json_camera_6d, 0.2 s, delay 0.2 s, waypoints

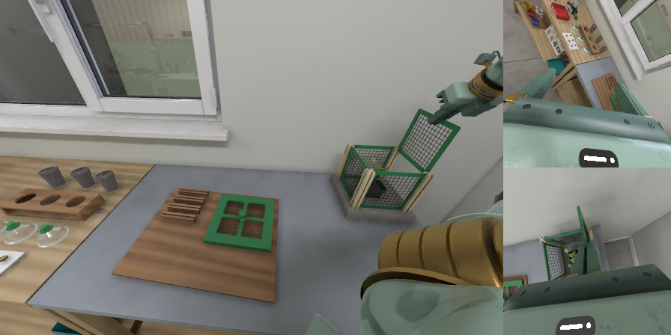R 543 -141 532, 5 34 94, 100 6 -7, 3. L -403 187 -97, -40 -4 91, 66 -70 26, 110. Base. Head -42 35. Camera 522, 0 -82 -58
{"right": {"position": [0.543, -0.141, 0.532], "rotation": [0.078, -0.940, 0.333, 0.996, 0.057, -0.074], "gripper": 0.003}, "left": {"position": [-0.403, 0.187, -0.097], "rotation": [-0.635, -0.709, -0.308, 0.660, -0.704, 0.262], "gripper": 0.110}, "base": [0.000, 0.000, 0.000], "head": [-0.740, 0.614]}

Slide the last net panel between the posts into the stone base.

{"right": {"position": [0.543, -0.109, 0.555], "rotation": [0.079, -0.940, 0.333, 0.996, 0.057, -0.075], "gripper": 0.000}, "left": {"position": [-0.403, 0.187, -0.097], "rotation": [-0.634, -0.709, -0.308, 0.660, -0.704, 0.262], "gripper": 0.110}, "base": [0.000, -0.001, 0.001], "head": [-0.740, 0.614]}
